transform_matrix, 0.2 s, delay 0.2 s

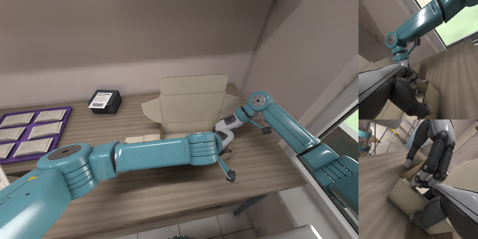R 466 -259 27, 0 0 -100, 11 99 0, 5, tips 14 33 124, 21 53 125, 4 54 125. L 391 -219 88, 11 -16 -98, -63 75 -19, 61, tips 15 -9 125, 21 -85 125, 4 -84 126. Base. Head -11 48. Camera 146 -15 557, 66 -13 -74, -20 -98 0
right matrix: -0.994 0.112 0.002 0.466 0.112 0.994 -0.001 -0.259 -0.003 -0.001 -1.000 0.027; gripper: 0.005; thumb: 0.014 0.033 0.124; index: 0.021 0.053 0.125; middle: 0.004 0.054 0.125
left matrix: -0.770 -0.628 0.112 0.391 -0.637 0.755 -0.155 -0.219 0.013 -0.191 -0.982 0.088; gripper: 0.061; thumb: 0.015 -0.009 0.125; index: 0.021 -0.085 0.125; middle: 0.004 -0.084 0.126
base: 0.000 0.000 0.000
head: -0.199 0.834

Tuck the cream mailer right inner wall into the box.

right matrix: -0.994 0.111 0.001 0.466 0.111 0.994 0.000 -0.259 -0.001 0.000 -1.000 0.027; gripper: 0.000; thumb: 0.016 0.042 0.122; index: 0.020 0.044 0.121; middle: 0.004 0.053 0.125
left matrix: -0.762 -0.640 0.096 0.392 -0.647 0.753 -0.119 -0.217 0.004 -0.153 -0.988 0.085; index: 0.021 -0.084 0.126; middle: 0.004 -0.085 0.125
head: -0.198 0.834
